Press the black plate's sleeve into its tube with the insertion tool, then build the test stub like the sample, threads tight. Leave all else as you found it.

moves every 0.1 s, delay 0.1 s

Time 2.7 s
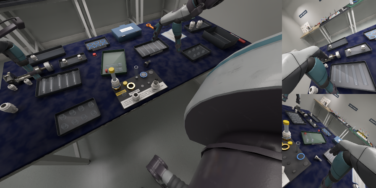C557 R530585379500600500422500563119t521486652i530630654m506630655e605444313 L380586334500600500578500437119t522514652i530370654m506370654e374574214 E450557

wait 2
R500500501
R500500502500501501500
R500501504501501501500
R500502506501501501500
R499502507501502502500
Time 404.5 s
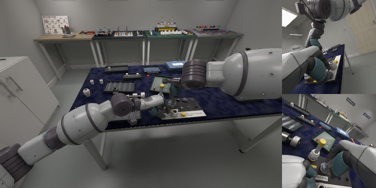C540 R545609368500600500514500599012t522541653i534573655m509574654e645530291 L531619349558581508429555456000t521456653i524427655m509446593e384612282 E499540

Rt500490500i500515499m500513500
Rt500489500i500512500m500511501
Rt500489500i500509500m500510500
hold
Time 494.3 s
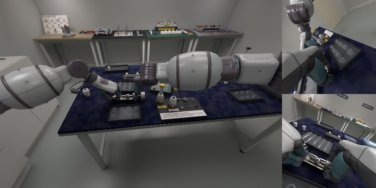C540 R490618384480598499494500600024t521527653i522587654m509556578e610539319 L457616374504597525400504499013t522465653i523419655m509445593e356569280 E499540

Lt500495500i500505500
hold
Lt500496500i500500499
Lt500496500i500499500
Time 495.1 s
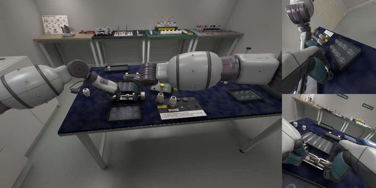C540 R490618384480598499494500600024t521527653i522587654m509556578e610539319 L457616374504597525400504499004t522457653i523419655m509445593e356569280 E499540

Lt500492497i501510497m500500497
Lt501489496i502513496m500501496
Lt501490497i502510497m500501496
L499500500500500497500m500500496
L497501499501500487500i501509498m500500496
L496501499501500478500m500500496
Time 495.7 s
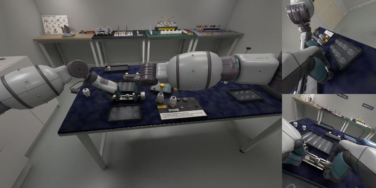C540 R490618384480598499494500600024t521527653i522587654m509556578e610539319 L457616374505597525400506499001t522456653i524422654m509446588e355570279 E499540

L495502500501500474500t500489496i501511497m500500496
L495503500501500473500t501487496i502513496m500500496
Rt504532491 L496503500501500472500t502484495i503515495m500500496e500535476
L496503501502500476500t502482494i503517494m500500496e503532481
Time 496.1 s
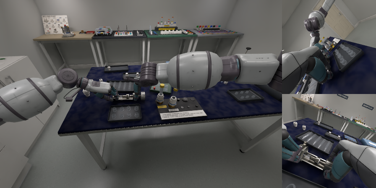C540 R490618384480598499494500600024t521527653i522587654m509556578e610539319 L456616374534590527406535499001t522455653i523422655m509446584e352581269 E499540

L498502501501500486500t502480493i503519494m500499497
Lt502479492i503521493
Lm500499499
hold
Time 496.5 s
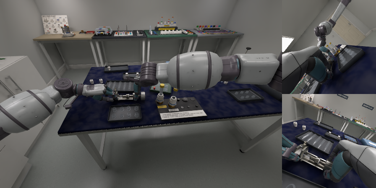C540 R490618384480598499494500600024t521527653i522587654m509556578e610539319 L455617374557577528419559500001t522455653i524423654m509445579e353590264 E499540

Lt501486496i502514496
Lt500497499i500503499
Lt500501500i500499500
hold
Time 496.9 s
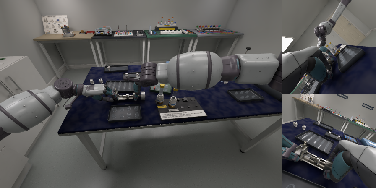C540 R490618384480598499494500600024t521527653i522587654m509556578e610539319 L455617374557577528419559500002t522456653i523422655m509444579e353590264 E499540

Lt500500499i500499500
Li500499500
Lt500502500i499496500
Lt500503500i499497500
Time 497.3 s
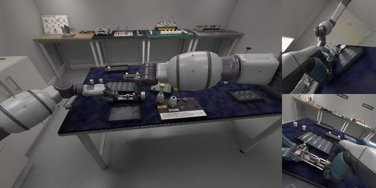C540 R490618384480598499494500600024t521527653i522587654m509556578e610539319 L455617374557577528419559500005t522458652i523421655m509444579e353590264 E499540

Li500499500
Lt500502500i500502500
L500500500500500503500t500503500i500501500m500501504
L502498500500500513500t500504500m500500507
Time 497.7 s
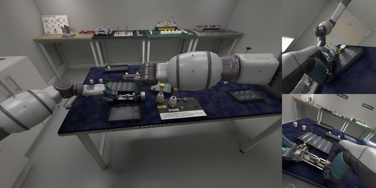C540 R490618384480598499494500600024t521527653i522587654m509556578e610539319 L456617374557577528419559500009t521461653i523419655m509444579e353590264 E499540

L504497500500500522500i500499500m500503507
L505496500499500526500t500502501m500501507
L505497499499500527500m500500507e503463526
L504497500499500527500e508466528
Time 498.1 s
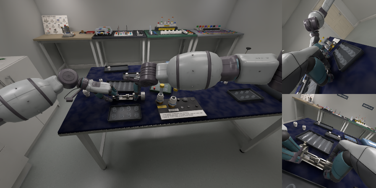C540 R490618384480598499494500600024t522527653i522587654m509556578e610539319 L456617374529592527405530500012t521465653i523419655m509447588e352579270 E499540

L503498500499500523500e510474525
L502499501499500513500m500500502
hold
hold
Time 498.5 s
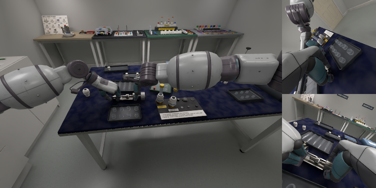C540 R489618384480598499494500600024t522527653i522587654m509556578e609539319 L456617374504597526400504500012t521465654i523419655m509446592e355568280 E499540

hold
Lt500496500i500502500
Lt500494500i500504500
Lt500494500i500505500
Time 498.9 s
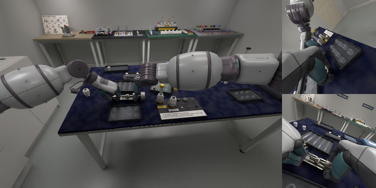C540 R490618384480598499494500600024t522527653i522587654m509556578e610539319 L456617374504597525400504500010t521463654i523419655m509446593e356568280 E499540

Lt500494500i500500499
Lt500495500i500499500
Lt500495500
Lt500494498i501506499m500500499
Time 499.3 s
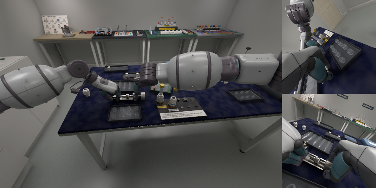C540 R490618384480598499494500600024t522527653i522587654m509556578e610539319 L456617374504597525400504500004t522458654i523420655m509446593e356568280 E499540

Lt501489496i502513497m500500496
L500500500500500498500t501488495i502514496
L499500499500500491500t501488496m500500496
L497501499501500484500t501490497i502510498m500500496
L496502499501500481500t501488496i502511497m500500496
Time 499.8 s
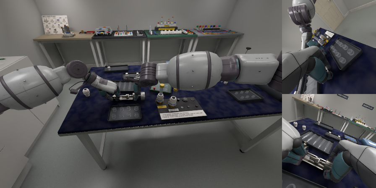C540 R490618384480598499494500600024t522527653i522587654m509556578e610539319 L457616374507596526400507499001t522456653i524423654m509446589e354570278 E499540

L496502500501500481500t502485495i502514496m500500496
L497502500501500481500t502483495i502516495m500500496
L498502500501500483500t502482494i503519494m500500496e498519486
L499501500t502479493i503521493m500500496
